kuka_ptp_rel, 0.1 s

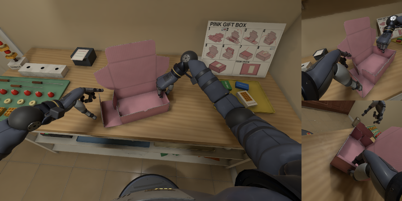R joints 43 24 -33 76 77 -92 -70, 536 -136 52, -1 1 -100, -16 99 2, 0, tips 15 38 123, 16 56 124, 6 46 60, -10 43 56, -22 42 51. L joints 9 61 -23 129 52 -37 41, 460 167 152, 15 -54 -83, -93 22 -31, 71, tips 15 12 123, 21 -106 124, 6 -44 75, -12 -74 118, -21 -38 61. Torso joints 721. Base. Head -8 54. Camera 118 -9 603, 58 -8 -81, -14 -99 0

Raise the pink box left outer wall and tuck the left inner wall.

R: GRIP(0.5)
L: PTP_REL {A1 -5.10, A2 -1.00, A3 3.34, A4 1.10, A5 -3.78, A6 1.20, A7 4.15}
L: GRIP(71.1)
L: SET_ring({ring_x 0.0, ring_y -1.1, ring_z 1.2})
